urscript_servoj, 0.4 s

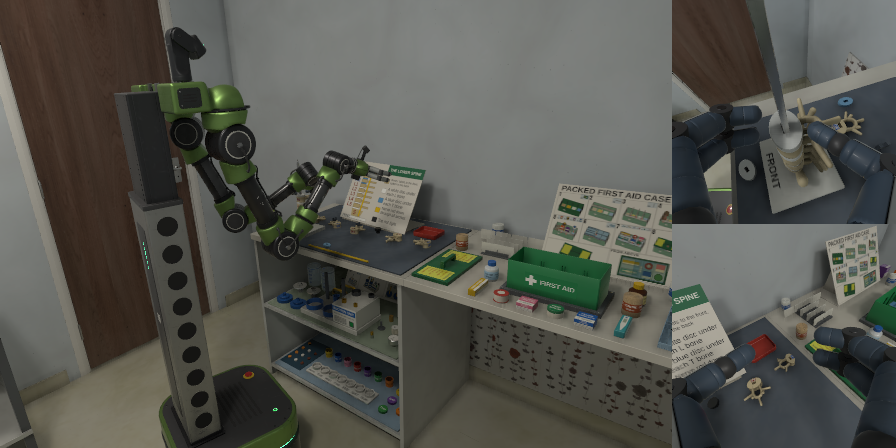R joints -3 14 125 20 -68 90, 684 -206 1121, 87 -32 -37, -34 -94 2, 52, tips 0 -35 133, 12 35 134, -12 34 134. L joints -22 14 108 -54 -90 152, 549 246 1000, -4 88 -48, 98 -6 -20, 41, tips 0 30 130, 12 -27 130, -12 -29 131. Torso joints 583. Base. Camera -383 -1523 1507, 50 80 -32, 83 -55 -6
servoj([-0.0518, 0.2511, 2.1755, 0.3417, -1.1902, 1.5674]) # right
rq_move(149) # right
set_thumb([0.000, -0.035, 0.133]) # right
set_index([0.012, 0.035, 0.134]) # right
set_middle([-0.012, 0.034, 0.134]) # right
servoj([-0.3891, 0.2521, 1.8840, -0.9452, -1.5735, 2.6578]) # left
rq_move(172) # left
set_thumb([0.000, 0.030, 0.130]) # left
set_index([0.012, -0.027, 0.130]) # left
set_middle([-0.012, -0.029, 0.131]) # left
set_torso([0.583])
set_base([0.000, 0.000, 0.0000])

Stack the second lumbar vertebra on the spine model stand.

servoj([-0.0747, 0.3486, 1.8808, 0.4115, -1.2646, 1.5803]) # right
rq_move(148) # right
set_index([0.012, 0.034, 0.134]) # right
servoj([-0.4970, 0.0809, 2.1367, -1.1218, -1.5825, 2.7767]) # left
rq_move(170) # left
set_index([0.012, -0.029, 0.130]) # left
set_base([0.000, 0.000, -0.0002])
